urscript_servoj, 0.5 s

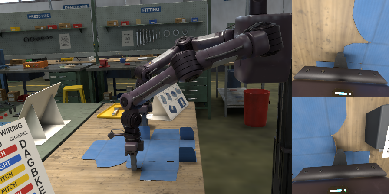R joints 83 17 -113 58 -65 7 133, 582 -152 72, 0 -1 -100, 1 -100 1, 0. L joints 77 21 -116 52 -59 7 127, 578 217 15, 0 1 -100, 1 -100 -1, 0. Torso joints 897. Base. Camera 349 1326 575, 14 -96 -23, -99 -14 -5
servoj([1.4515, 0.3025, -1.9794, 1.0139, -1.1282, 0.1202, 2.3238]) # right
rq_move(255) # right
servoj([1.3454, 0.3717, -2.0181, 0.9145, -1.0215, 0.1244, 2.2094]) # left
rq_move(255) # left
set_torso([0.897])
set_base([0.000, 0.000, 0.0000])

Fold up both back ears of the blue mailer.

servoj([1.3648, 0.1059, -1.9713, 0.8219, -1.1152, 0.1183, 2.3461]) # right
servoj([1.3460, 0.3760, -2.0150, 0.9220, -1.0184, 0.1256, 2.2099]) # left
set_base([0.000, 0.000, -0.0004])
